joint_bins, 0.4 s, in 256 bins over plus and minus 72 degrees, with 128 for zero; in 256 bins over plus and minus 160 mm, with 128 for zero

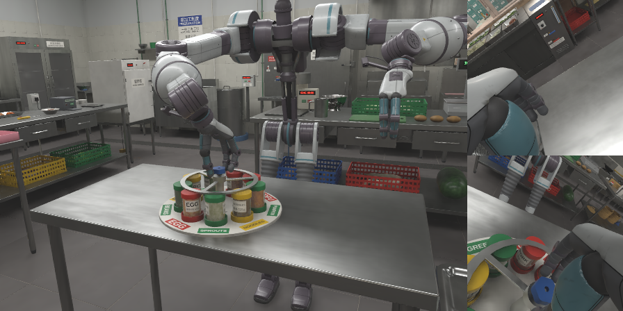R joints 94 15 -98 55 121 -94 -122, 723 -22 133, 1 2 -100, -94 35 0, 50, tips 21 23 153, 29 93 154, 6 93 154. L joints 62 87 -58 123 57 -54 45, 579 440 248, 0 0 -100, -100 0 0, 75, tips 21 -11 153, 30 -105 155, 6 -106 155. Torso joints 539. Base. Camera 1666 423 445, -89 -37 -25, -38 92 -3

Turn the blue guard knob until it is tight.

133 118 117 126 112 111 77 107 128 128 128 128 128 128 128 128 128 128 128 128 128 128 128 128 161 128 128 128 128 128 128 128 128 128 127 128 128 128
